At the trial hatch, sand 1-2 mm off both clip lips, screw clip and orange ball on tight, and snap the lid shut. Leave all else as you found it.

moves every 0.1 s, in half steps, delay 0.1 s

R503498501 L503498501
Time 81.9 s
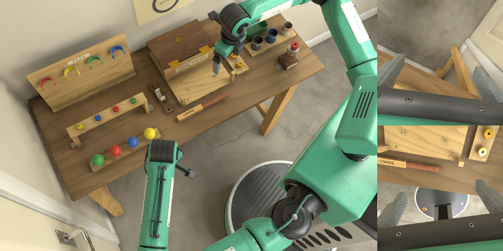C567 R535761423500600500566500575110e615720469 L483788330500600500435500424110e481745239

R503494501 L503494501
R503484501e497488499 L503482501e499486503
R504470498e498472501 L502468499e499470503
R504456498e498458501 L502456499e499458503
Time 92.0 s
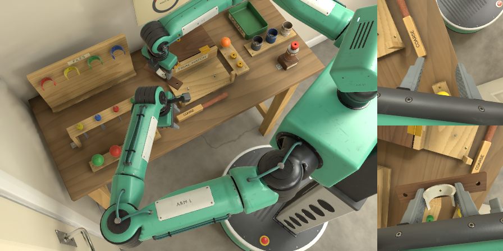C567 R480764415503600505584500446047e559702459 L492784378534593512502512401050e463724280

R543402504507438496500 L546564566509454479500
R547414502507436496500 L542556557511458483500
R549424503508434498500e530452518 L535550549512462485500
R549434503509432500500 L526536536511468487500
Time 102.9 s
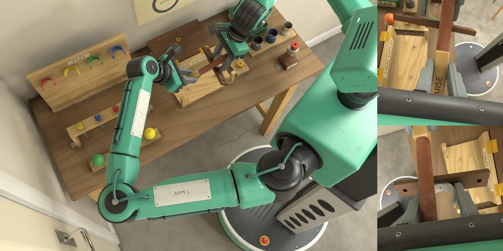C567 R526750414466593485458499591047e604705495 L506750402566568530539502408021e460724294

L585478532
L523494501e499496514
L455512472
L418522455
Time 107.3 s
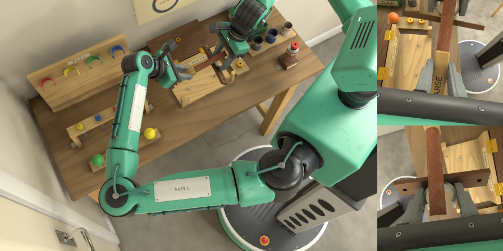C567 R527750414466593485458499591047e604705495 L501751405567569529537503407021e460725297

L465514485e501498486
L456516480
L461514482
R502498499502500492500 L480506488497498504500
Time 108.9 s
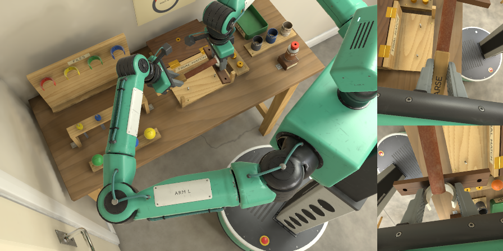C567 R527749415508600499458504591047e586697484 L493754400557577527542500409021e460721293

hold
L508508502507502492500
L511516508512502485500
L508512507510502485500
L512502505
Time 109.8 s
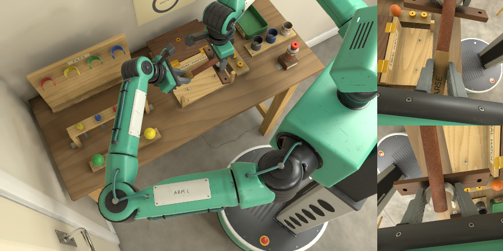C567 R527749414507600499458504591047e586697484 L502754404564571531541503409021e460725295

L582472509503508501500e495488534
L574474511e496486543
L526494498
L469516476
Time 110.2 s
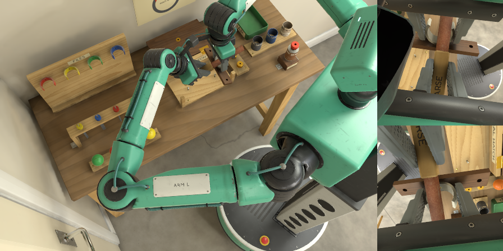C567 R528749413508600499458504591047e586697484 L517748407563571531541505409021e459722302

L435528462
L436526461
L489506483
L547484507
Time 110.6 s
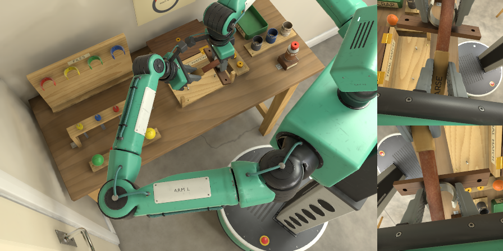C567 R527749414507600499458504591047e585697484 L507752403564570532540504409021e460724295

L582472522
L579474521e495484555
L526494498e499494519
L467516472
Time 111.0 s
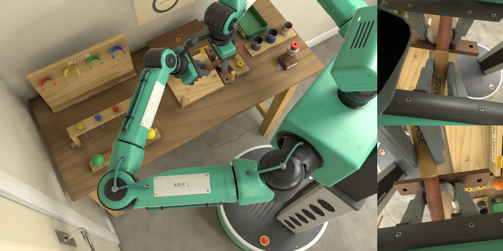C567 R528749414508600499458504591047e585697484 L518748408563571532541505409021e459721302

L433528459
L435526462
L490508485
L549486508
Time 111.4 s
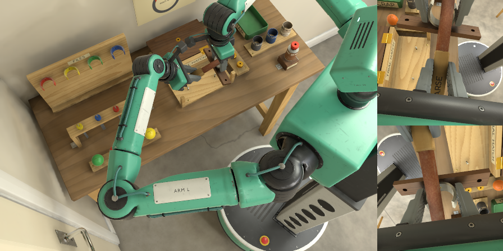C567 R527749414508600499458504591047e586697484 L506752403564570532541504409021e460724295

L582472522
L577474521
L526494498
L469516471
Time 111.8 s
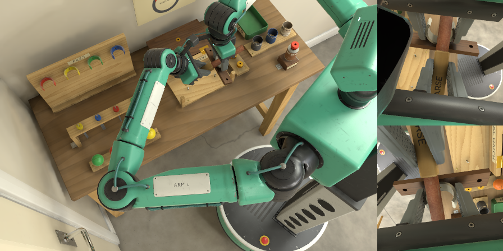C567 R528749414508600499458504591047e586697484 L517748408563571532541505409021e459722302

L433528459
L435526462e505506466
L491506487
L548484509
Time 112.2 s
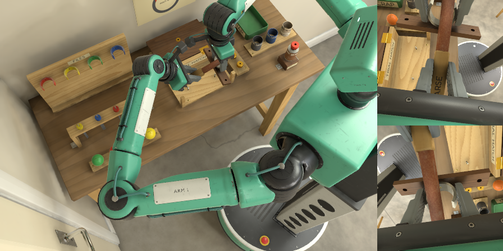C567 R527749413507600499458504591047e585697484 L507752403564570531540504409021e460724295

L582472522
L577474521
L523494497
L466516475
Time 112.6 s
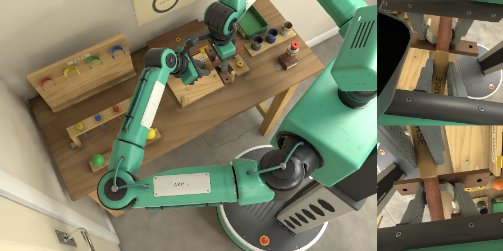C567 R528749414508600499458504591047e586697484 L517748408563571531541504409021e459722302

L428528475
L419526488
L446516501
L481506503
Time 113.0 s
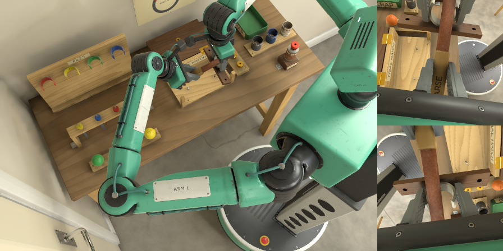C567 R527749414507600500458503591047e586697484 L505752405565570529537504407021e460725298

L500500500
hold
hold
hold
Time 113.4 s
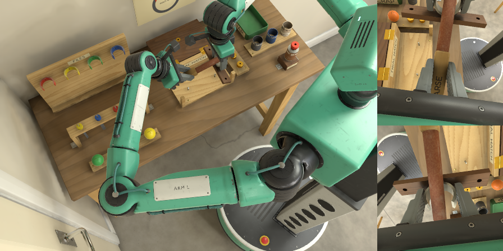C567 R527749415507600499458504591047e586697484 L503753405565571529537504407021e460725298

L541486496e498488505
L580474496499500503500
L591468506
L579472512
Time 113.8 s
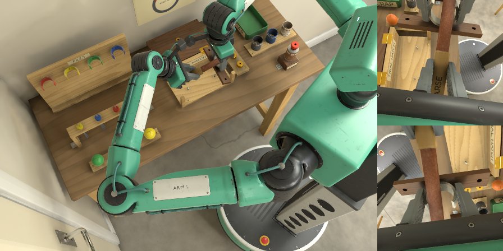C567 R527749414508600499458504591047e586697484 L509751405563571530539504408021e459723298

L526492498
L469516476
L435528462
L437526463
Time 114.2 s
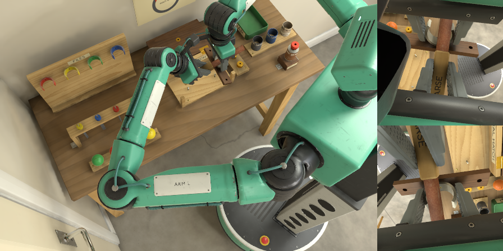C567 R527749414507600499458504591047e585697484 L514749407563571531540505408021e459723299

L492506484
L549484508
L583472524e494486557
L577474522e496488556
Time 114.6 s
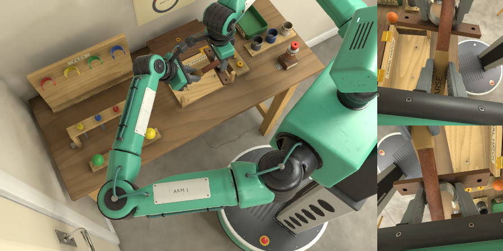C567 R528749414508600499458504591047e586697484 L512750405562572531541504409021e459722300

L524494499e500500521
L468514474e502512478
L434528460e504516457
L436526464
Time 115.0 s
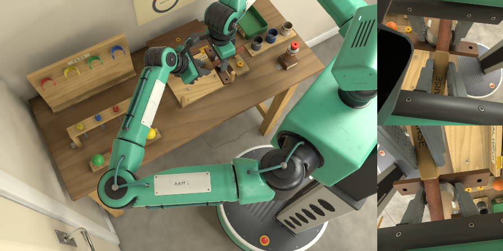C567 R528749414507600499458504591047e585697484 L514749407563571531540505408021e459722300

L493506486
L549486508
L582472522
L579474521
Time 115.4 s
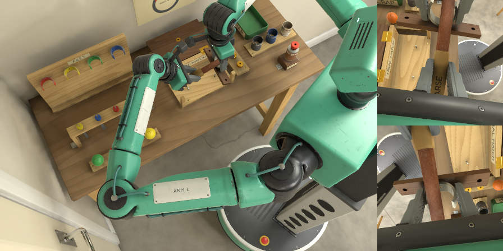C567 R527749414508600499458504591047e586697484 L509751404563571531541504409021e459723297

L527492499
L468516474
L434528460
L435526462
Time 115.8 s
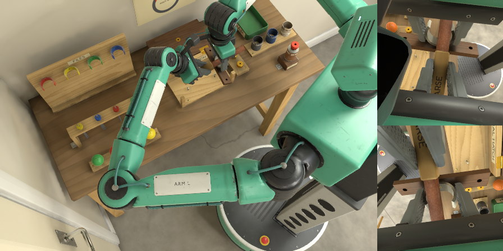C567 R528749414507600499458504591047e585697484 L514749407563571531540505409021e459723300

L490506485e500496496
L549484510e495488534
L583470524
L577474522
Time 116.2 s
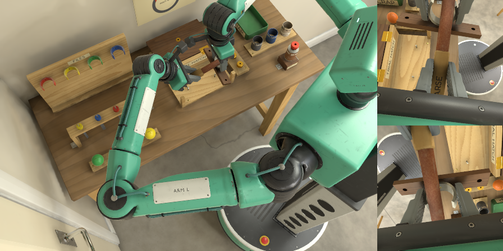C567 R527749414508600499458504591047e586697484 L510751404563571531541504409021e459723297

L526494498
L467514472
L434526460
L436526464
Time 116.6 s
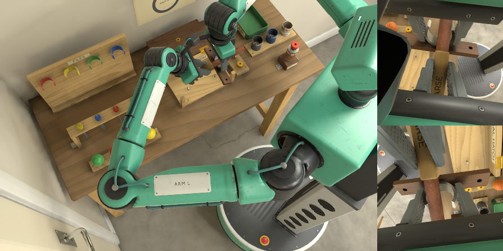C567 R528749414507600499458504591047e585697484 L514749407563571531540505408021e459723300

L491506487
L548486509
L582472522e494484553
L579474521
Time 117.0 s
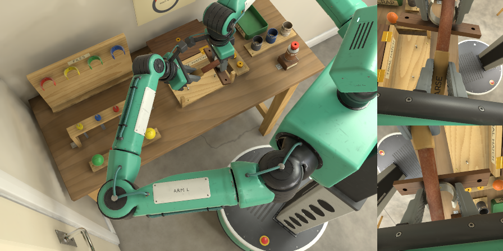C567 R527749414508600499458504591047e586697484 L509751404563571531541504409021e459724297

L527492499
L468516474
L434528460
L436526464
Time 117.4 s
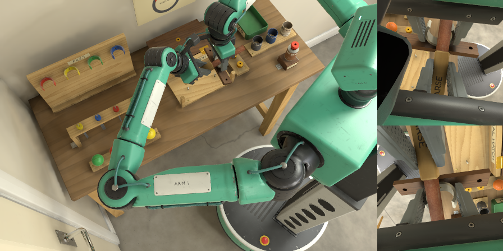C567 R528749414507600499458504591047e585697484 L514749407563571531540505409021e459722300

L490506485
L548484509
L582472522
L579474521e495484555
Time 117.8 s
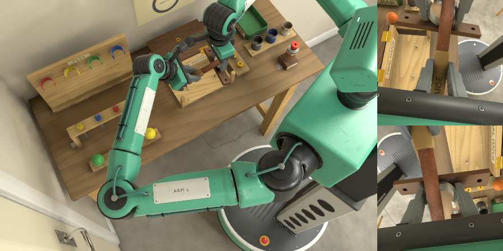C567 R527749414508600499458504591047e586697484 L510751404563571531540504409021e459723297

L526494498e499494519
L468514474
L434526460
L436526464
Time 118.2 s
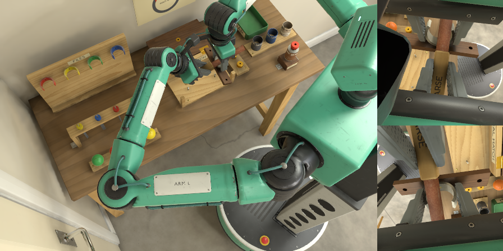C567 R528749414507600499458504591047e585697484 L514749407563571531540505409021e459722300

L491506487
L550484510
L582472522
L577474521
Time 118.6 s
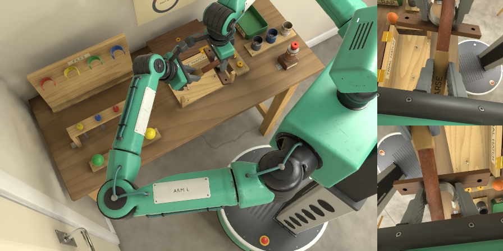C567 R527749414508600499458504591047e586697484 L510750404563571531541504409021e459723297

L524494499
L468516474
L434528460
L436526464e505510466
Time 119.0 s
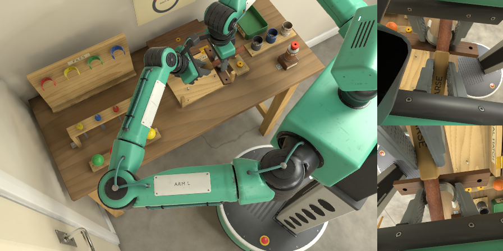C567 R527749414507600499458504591047e585697484 L512750406563571531540505408021e460724297

L490506485e501500497
L550484510e496494531
L583472524e494488557
L579474521
